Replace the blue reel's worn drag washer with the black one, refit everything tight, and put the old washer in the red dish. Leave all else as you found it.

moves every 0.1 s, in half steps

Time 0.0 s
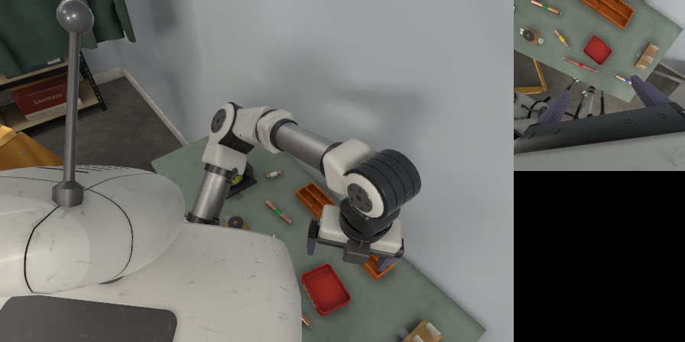C548 R539630315503600510597500474110e489607378

hold
R497500505500506500500
R493500512501518502500
R484502525501534504500e490522519
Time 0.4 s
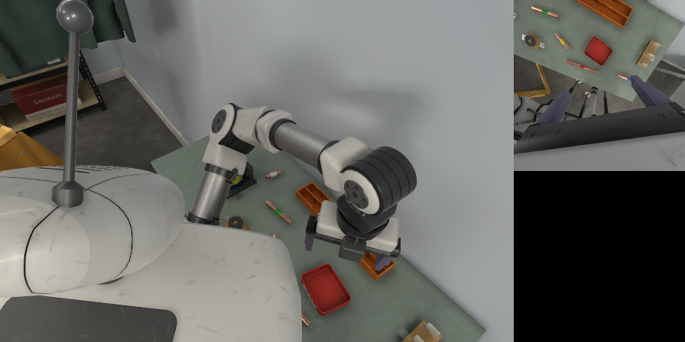C548 R538630317503600509594500465110e489609379

R475504538500550506500e465518526
R468506552500560506500e442514530
R462506560500564506460e427514529
R459508564502564506460e418516527
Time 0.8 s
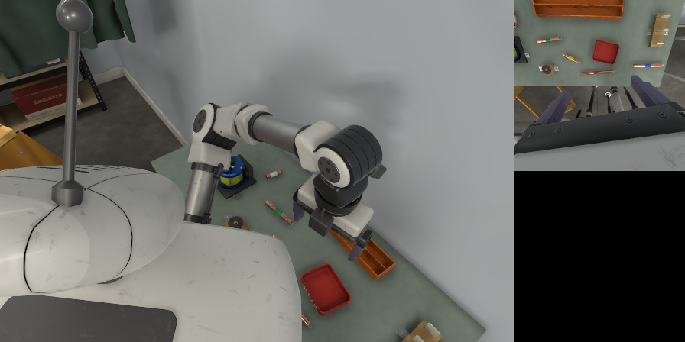C548 R530631328503600508570503429110e478612385

R456512569502564506460e411518523
R455512572500564508460e404518519
R451514575500566508470e400520514
R450514579500566506500e399520508
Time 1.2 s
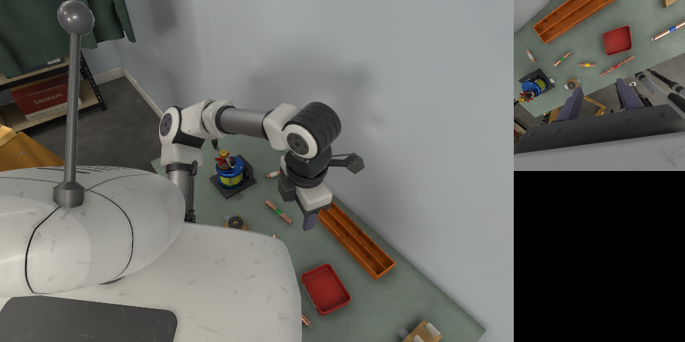C548 R520634344502600506529505404060e458617389

R449516581501566504500e397522500
R449516581502566506500e399522493
R449516581500566506500e403522486
R447518582500566506500e408520480
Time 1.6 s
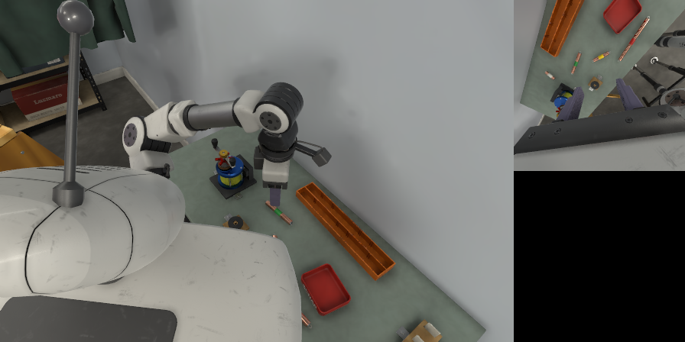C548 R509638362502600505481505402060e436622388

R447520584499566504500e413520477
R447520584499566504500e421520475
R447520584499566504500e431520474
R447522582501566504500e440520474
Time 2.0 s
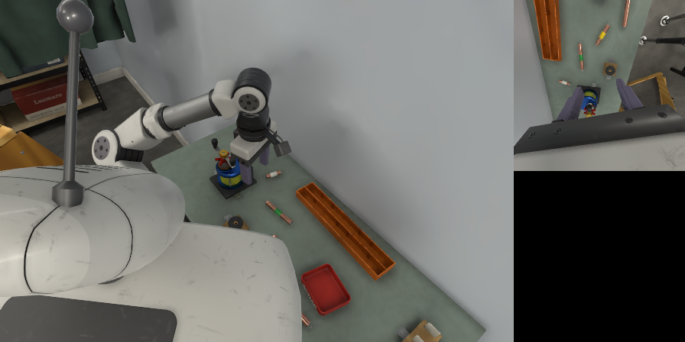C548 R498642380502600503438503422060e419627383

R449522581501566504500e448518476
R448522580501568504500e455520479
R450524579499568504500e462518481
R452526577499566504500e468510479
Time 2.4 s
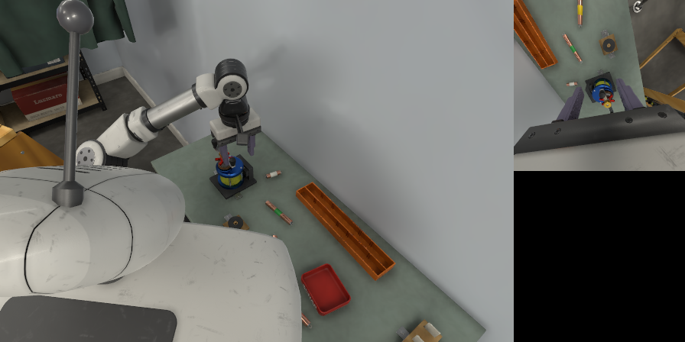C548 R487647397501600502408501461060e409631378

R455526574499566502500e468496473
R457524571499566502500e472482470
R457524567501566502500e477474469
R460528562501566502500e482472472
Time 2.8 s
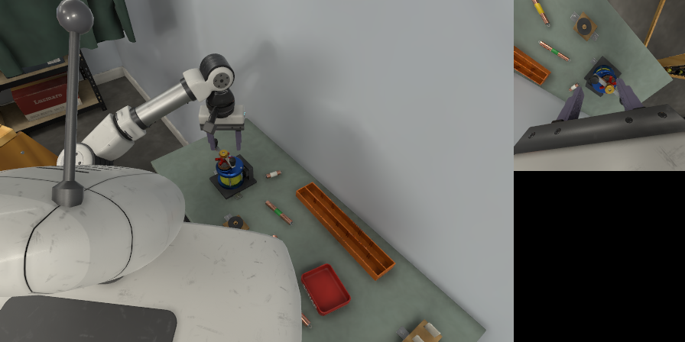C548 R478653412500600501400500508060e403628372

R465528557499564502500e490490486
R472524544498556501500e497512503
R481520532500544500500e497514503
R488516518502528499500e497496495
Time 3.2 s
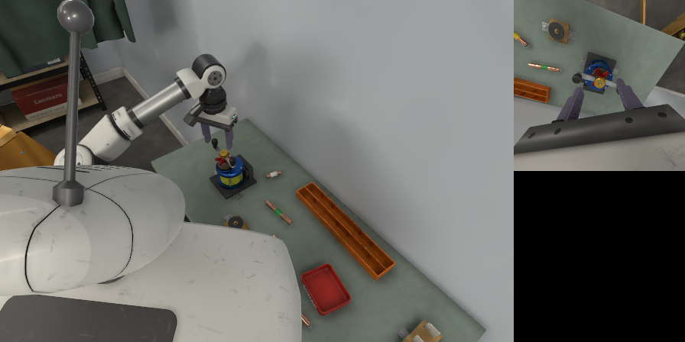C548 R472658420500600500410500543060e402629371

R495512505501512502500e497486490
R500508500e498488492
R502504499500500500500
hold
hold
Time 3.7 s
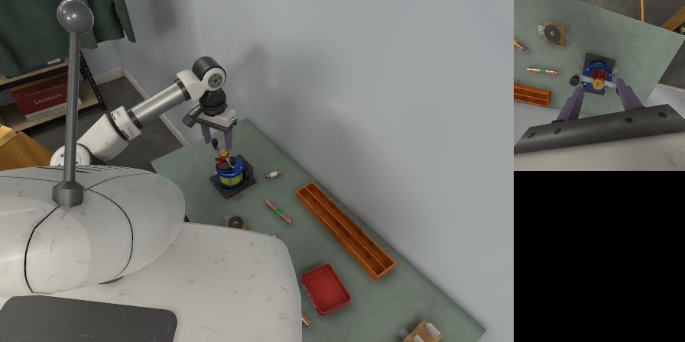C548 R472660421500600500411500546060e402627369

hold
R511520510500500500483
R519540516500500500475
R514548513
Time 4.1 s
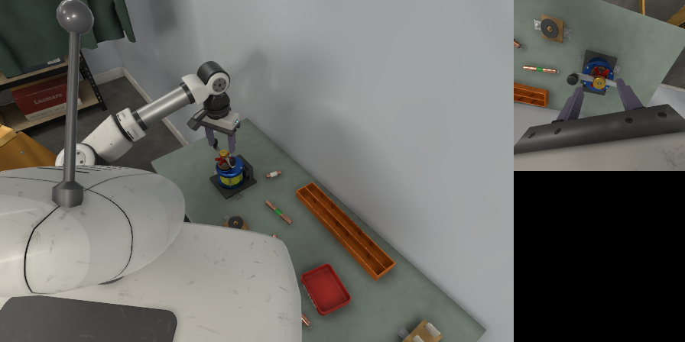C548 R474665423500600500411500546060e403629371

R503542505
R500530500
R500522500
hold
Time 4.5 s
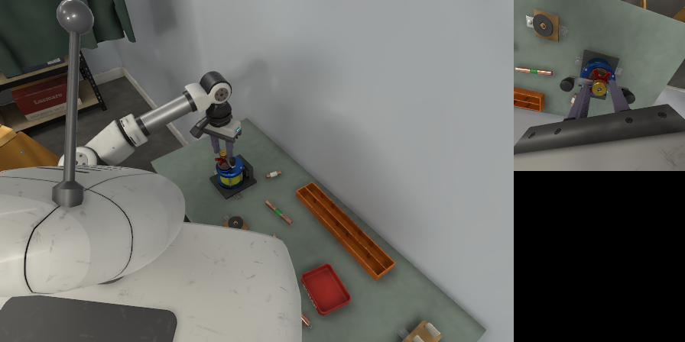C548 R474671423500600500411500546035e402632372

R500504500
hold
R500500500500500500465
hold
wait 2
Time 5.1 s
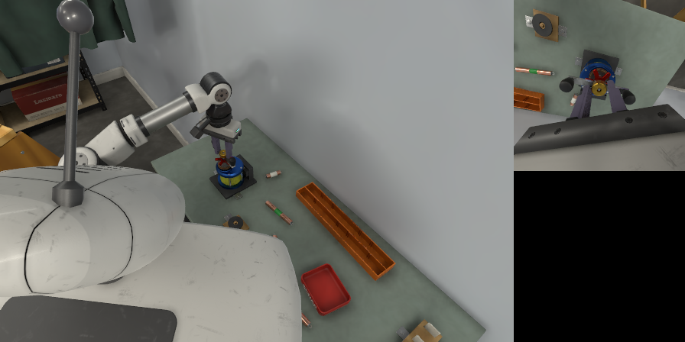C548 R474671423500600500411500546025e402632372

hold
hold
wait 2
R500500500500454500500
R500500500500408500500
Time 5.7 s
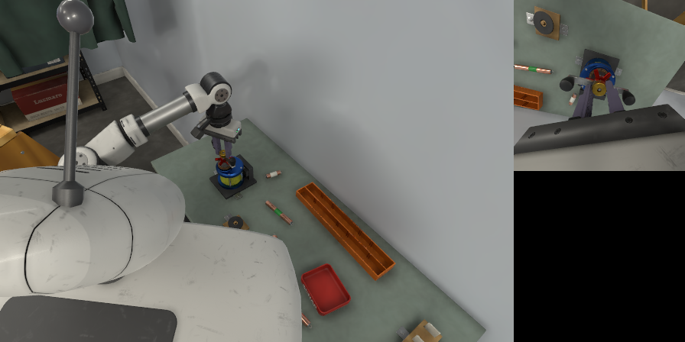C548 R474671423500600500406500535024e402631372

R500500500502390499500
R500500500502388499500e501460481
R500500500500388500500
R498500499500388500500e500488494
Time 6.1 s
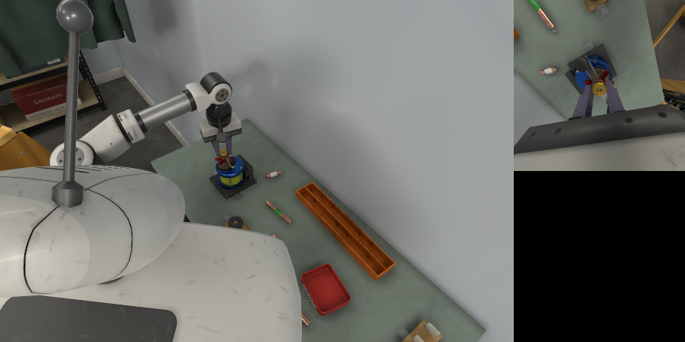C548 R475671423500600500411500455024e403623369

R498500499500388500500
R499500498500388500500e498504501
R499500498502388499500
R499500498501388498500e496508501
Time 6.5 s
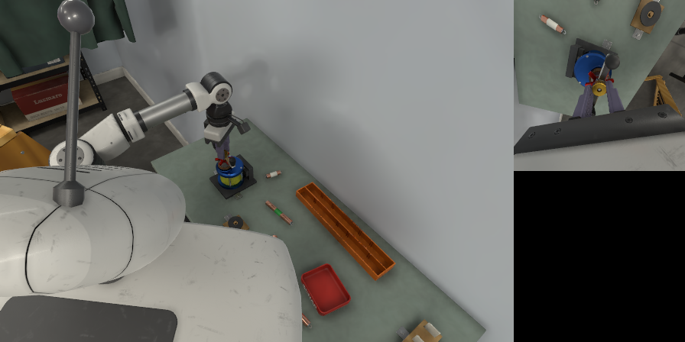C548 R475671423500600500472500404024e403622368

R498500499501388498500e496504499
R498500499500388500500e497510503
R499500496500388500500e499500498
R499500496500388500500e499508502
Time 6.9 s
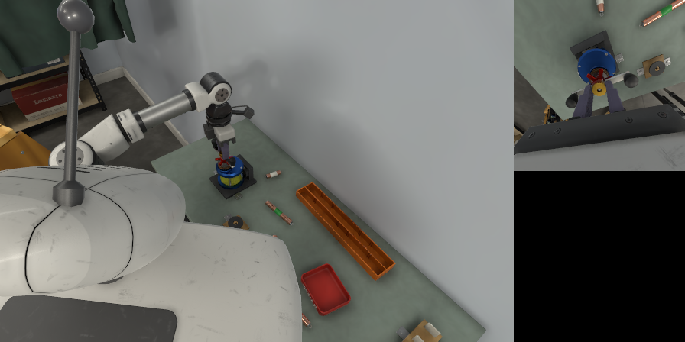C548 R475671423500600500552500415024e402623368

R499500496500390500500
R499500496500390500500e499498498
R499500496500388500500e500502500
R499500496500388500500e499506502
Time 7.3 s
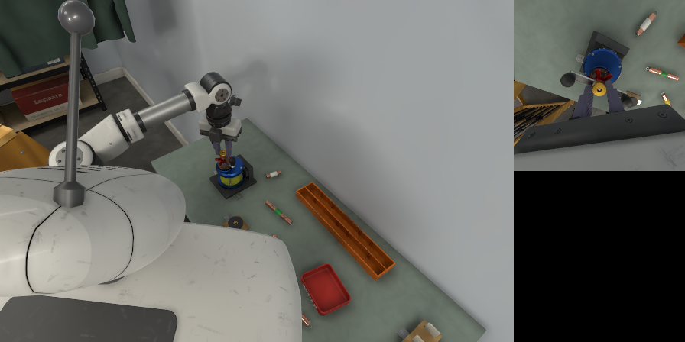C548 R474671423500600500598500480024e402623368

R499500496500388500500e501502502
R501500496500388500500e499504502
R501500496499388498500e501502502
R501500498499388498500e501494498
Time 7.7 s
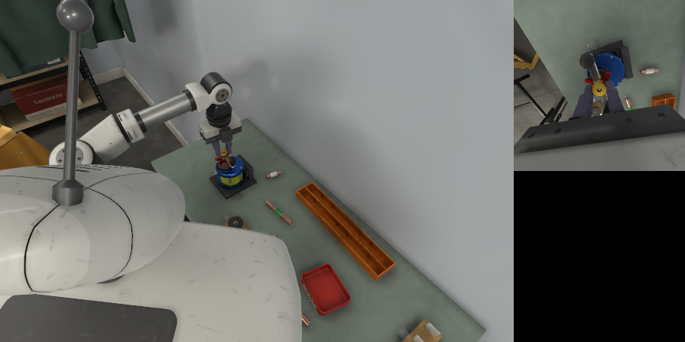C548 R474671423500600501581500558024e402624369

R501500498499388498500e500502500
R501500498499388498500
R501500498499388498500e498502501
R501500498500396500500e498504501
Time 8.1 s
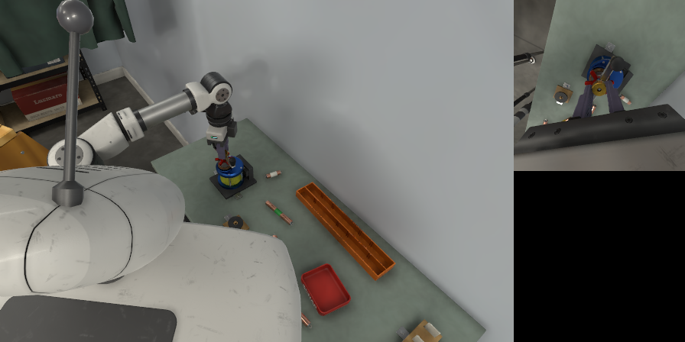C548 R474671423500600500512500599024e403622368

R501500498500436500500
R501500498500476500500
hold
hold
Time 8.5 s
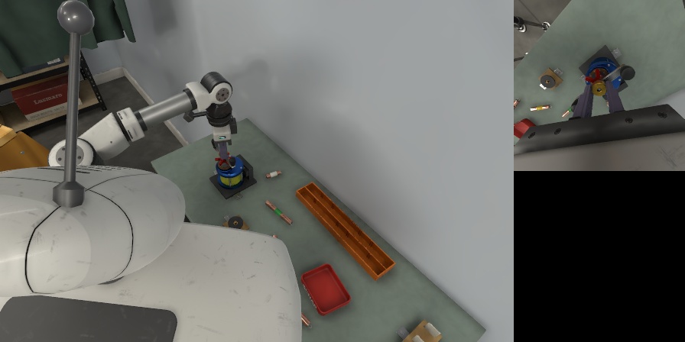C548 R474671423499600500482500598024e403622368

R500500500500500500500
hold
hold
hold
R500500500500500500511
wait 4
